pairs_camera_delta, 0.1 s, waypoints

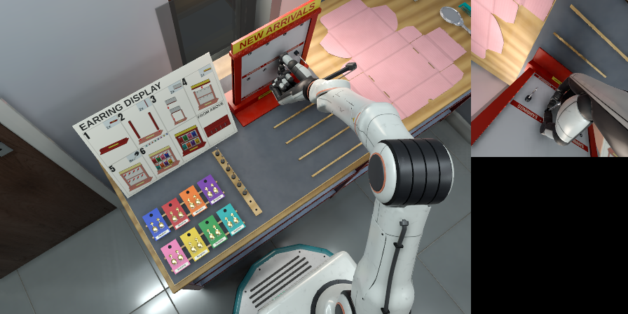R 138 -307 1132, -55 -75 36, 4 41 91, 0, tips 26 50 154, 26 78 156, 9 64 89, -15 61 79, -31 60 72. Base. Camera 1096, 0 -36 -93

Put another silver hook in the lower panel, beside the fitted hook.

position x=+2 y=+4 z=+3 rotation rx=-0.1 ry=-0.7 rz=-0.3 grip=+1 thumb thumb_x=+3 thumb_y=+21 thumb_z=-12 index index_x=+3 index_y=-16 index_z=-9 middle middle_x=+0 middle_y=+0 middle_z=+0 ring ring_x=+0 ring_y=+1 ring_z=+0 little little_x=+1 little_y=-1 little_z=+1 | base forward=+0 left=+0 turn_left=+0.1
